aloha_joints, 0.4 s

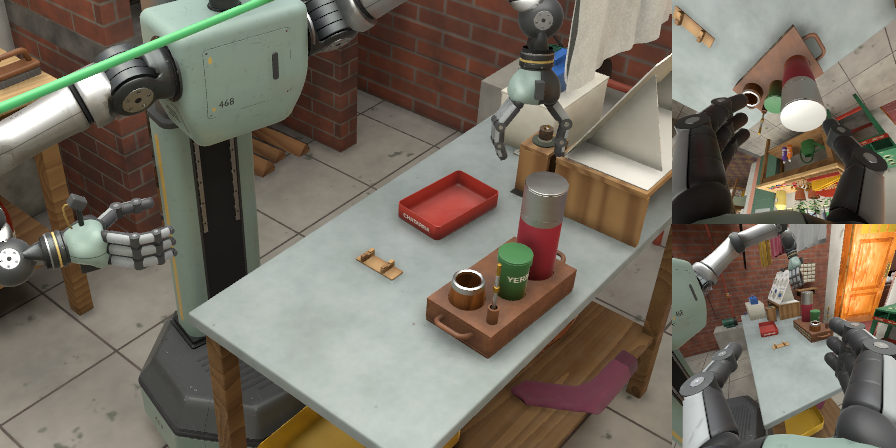R joints -22 73 36 101 -59 72 135, 431 -356 285, 16 99 0, 99 -16 -1, 100, tips 0 -59 145, 23 58 147, 0 58 147, -23 57 146. L joints 135 37 -125 78 -76 35 3, 637 291 306, 21 -16 -96, 58 81 -1, 88, tips 0 56 145, 23 -49 147, 0 -50 147, -23 -49 147. Torso joints 625. Base. Camera 1588 -788 1171, -66 45 -60, 57 82 0
[2.364, 0.650, -2.186, 1.357, -1.320, 0.620, 0.057, 0.70, 0.000, 0.056, 0.145, 0.023, -0.049, 0.147, 0.000, -0.050, 0.147, -0.023, -0.049, 0.147, -0.383, 1.277, 0.623, 1.756, -1.032, 1.250, 2.359, 0.79, 0.000, -0.059, 0.145, 0.023, 0.058, 0.147, 0.000, 0.058, 0.147, -0.023, 0.057, 0.146, 0.625, 0.000, 0.000, 0.000]

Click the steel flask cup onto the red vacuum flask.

[2.537, 0.793, -2.185, 1.677, -1.345, 0.617, 0.208, 0.70, 0.000, 0.054, 0.145, 0.023, -0.052, 0.147, 0.000, -0.052, 0.146, -0.023, -0.051, 0.146, -0.378, 1.281, 0.614, 1.753, -1.025, 1.251, 2.363, 0.80, 0.000, -0.060, 0.145, 0.023, 0.058, 0.146, 0.000, 0.058, 0.146, -0.023, 0.057, 0.146, 0.624, 0.000, 0.000, 0.000]
